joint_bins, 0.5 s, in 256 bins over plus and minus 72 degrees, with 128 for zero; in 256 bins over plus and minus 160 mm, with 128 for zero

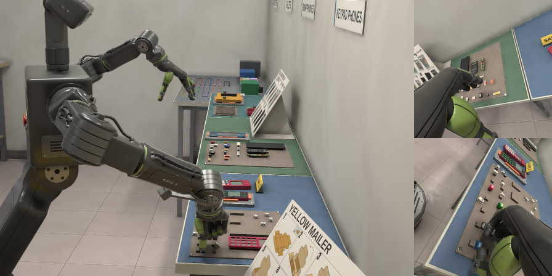R joints 39 95 -66 105 128 -47 -77, 331 -402 895, -1 0 -100, 42 91 0, 8, tips 17 31 106, 18 63 108, 6 44 75, -10 40 66, -22 39 59. L joints 86 71 -58 119 75 -90 45, 448 304 1145, 0 0 -100, -100 0 0, 96, tips 15 12 123, 21 -106 124, 4 -106 125, -13 -107 122, -28 -104 102. Torso joints 454. Base. Camera -83 -1639 1505, 31 92 -24, 95 -31 3

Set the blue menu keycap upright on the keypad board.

127 128 127 128 128 131 128 20 128 128 128 128 128 128 128 128 128 128 128 128 128 128 128 128 128 128 128 128 128 128 255 128 128 128 128 128 128 128 128 128 128 128 128 128 128 128 128 128 128 128
